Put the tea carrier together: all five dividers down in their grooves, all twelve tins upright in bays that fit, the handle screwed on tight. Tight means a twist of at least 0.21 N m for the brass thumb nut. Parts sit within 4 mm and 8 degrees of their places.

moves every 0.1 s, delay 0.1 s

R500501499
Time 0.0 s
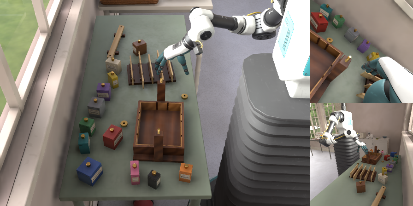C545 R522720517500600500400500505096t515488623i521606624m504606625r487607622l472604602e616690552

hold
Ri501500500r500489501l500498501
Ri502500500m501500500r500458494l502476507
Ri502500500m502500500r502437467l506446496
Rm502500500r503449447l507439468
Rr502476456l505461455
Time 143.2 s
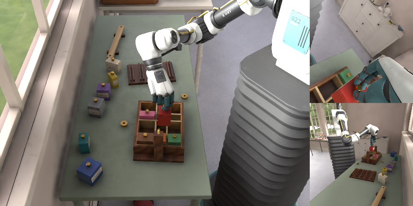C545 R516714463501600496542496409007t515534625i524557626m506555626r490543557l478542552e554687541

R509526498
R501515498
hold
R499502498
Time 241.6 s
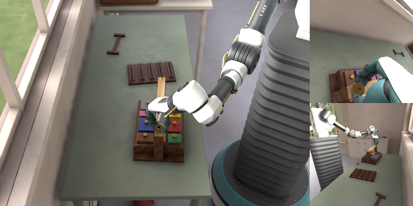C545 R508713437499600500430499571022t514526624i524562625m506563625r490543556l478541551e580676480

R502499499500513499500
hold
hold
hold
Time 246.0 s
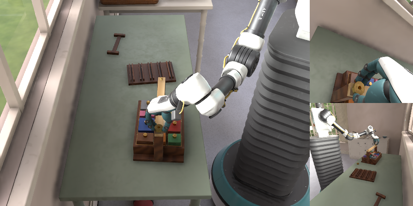C545 R508714437500600499411501546022t514528624i524564625m506564625r490542557l478542551e582684487

R501498500501537500500
R501498500501522500500t503508498i499498499m500496498
R501499500501503500500t501502500i500499500m500499500
R501499500501485500500t500498500i500502500m500501500
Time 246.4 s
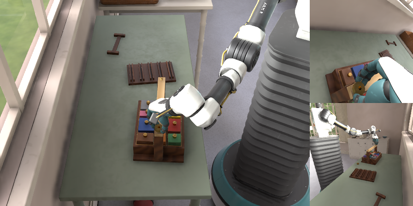C545 R508714437499600500439500579022t513527624i524564625m506564625r490542557l478542551e578670477

R502499500500468499500t500497500i500504500m500503500
R502500500500456499500
R502501501500447500500i500502500
R502500501500442501500t501500500i500501500m500502500r500500502l500499501
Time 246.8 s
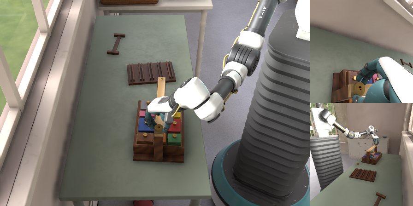C545 R508714436501600500411501545028t513524624i524567625m506567625r490542557l478542551e581680484

R501499501500440501500l501497503
R501500500500440500500i500501500r500498506l500498505
R501500500500439500500t501500500r500499504l500499503
R501500500500439500500l500500502
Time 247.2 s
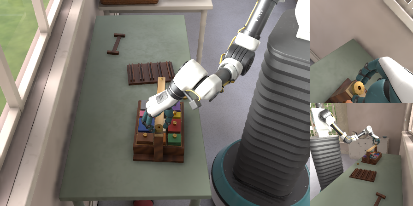C545 R508714437500600501406500467029t514524624i524568625m506569625r490541561l478539555e582693499

R501500500499439500500r500500502l501500502
R501500500499440499500r500500502
R502500500500441499500r500500502
R501499500500442499500r500500502l500500502
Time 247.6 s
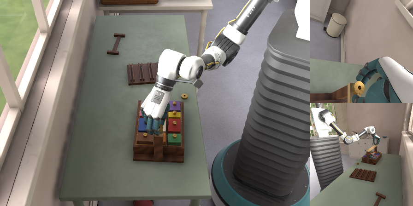C545 R508714437499600501450500413030t515524624i524568625m506569625r490541563l479539557e570692513

R501499500499443499500r500500502
R501499500499444498500l500500502
R501499500500450499500
R501499500500457499500
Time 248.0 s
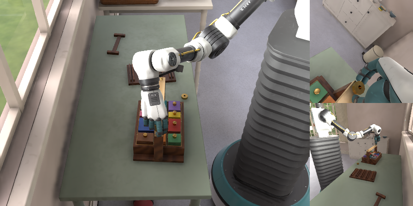C545 R508714437499600500533501406030t515524624i524568625m506569625r490541566l478539559e558681511

R502499500500464499500t500505500i500496500m500495500
R502499501500471499500
R502499501500482500500m500495500
R502499501500499501500t500501500i500501500m500499500
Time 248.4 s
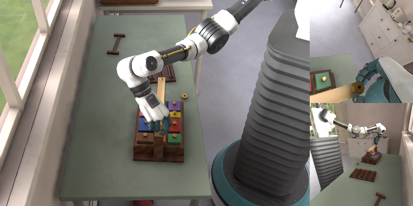C545 R508714436500600500569500427025t515527624i524566625m506566626r490541566l478539560e553665496

R502500501500515501500t500505499i499499500m500497499l501500499
R502500502500528500500t500509497i499496499m500496498r500500497l501500497
R502500501500534500500t501512497i499495499m500494498
R502500501500542500500t501510498r500500497l501500497
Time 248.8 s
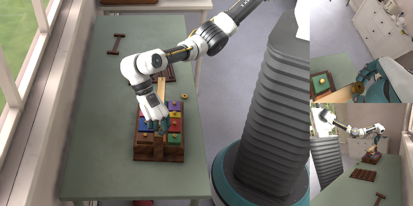C545 R508714437500600501554500416023t514528624i524566625m507566626r490541564l479539558e554670501

R502500500500549500500t502510498m499493497r500500497l501501497
R502500500499554500500
R502500500499556501500r500500497l500500498
R502500500500558501500r500501497l500500498
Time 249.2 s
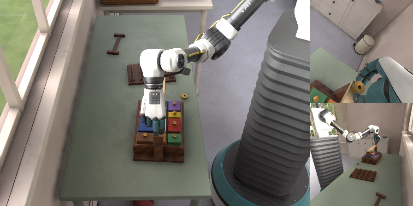C545 R508714437500600500492500400022t514529624i523566625m506565625r490541561l479540555e561685514

R502500499500560500500
R501500499500561500500r500501497l500501498
R501500499500561501500
R501500499501561501500
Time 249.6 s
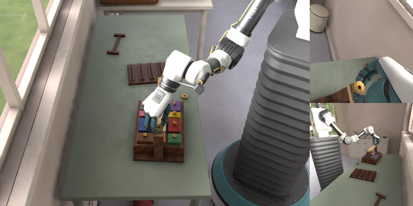C545 R508714437501600500430500429022t514529624i523565625m506565625r490542558l479540553e574694510

R501500499501561501500m500495498r500501499l500501499
R501500499501560500500
R501500499501561500500
R501499499501559500500
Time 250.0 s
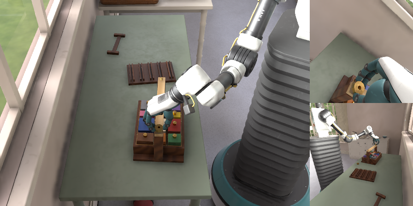C545 R508714437501600499401501512022t514528624i523565625m506564625r490542556l478541551e583690495

R501499500501555500500
R501499500501546500500
R501499500501535500500
R501499500501522500500
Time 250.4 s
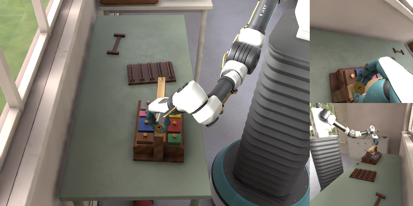C545 R508714436500600499431500572022t513528624i523565625m506565625r490543556l478541551e580676480

R501499500501511500500
hold
Rt505511497
hold
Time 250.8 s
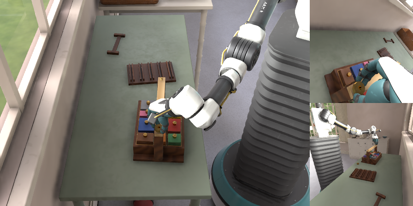C545 R508714436499600500442500582022t513528624i523565625m506565625r490543556l478541551e577668476

Rt504509498m500496499
R501499500500493499500t501503500i500499500m500498500
R501499500500484499500t499499500i500501500m500501500
R501500501501470500500t499497500i500503500m500503500
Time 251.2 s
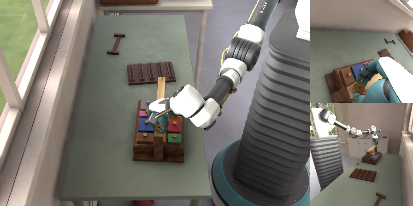C545 R508714436499600500440500580022t514528624i523565625m505565625r490543556l478541551e577669476

R501500501501459500500
R502501501501449500500i500502500
R502500501500443500500
R502500501500441500500t500499500
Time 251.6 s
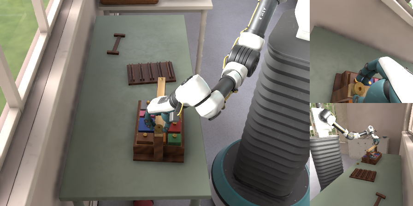C545 R508714436500600500405500532028t513525624i523568625m505568626r490543556l478541551e582683486

R501500501500440500500t501500500r500499504l501498503
R501500500500439500500l501497503
R501500500499439500500t502500500i500501500m501501500l500499505
R501500499499439500500r500498504l500500503
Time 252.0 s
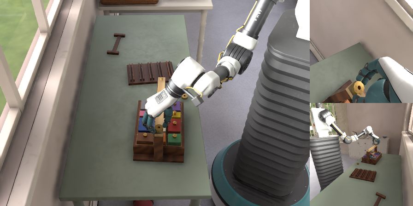C545 R508714437500600501411500454029t513525624i523568625m505568626r490541560l479539554e581693502

R502500500499439499500r500498504l500499503
R502500500500441499500l500500502
R501499500500442499500r500500502
R501500500500443499500r500500502l501500502
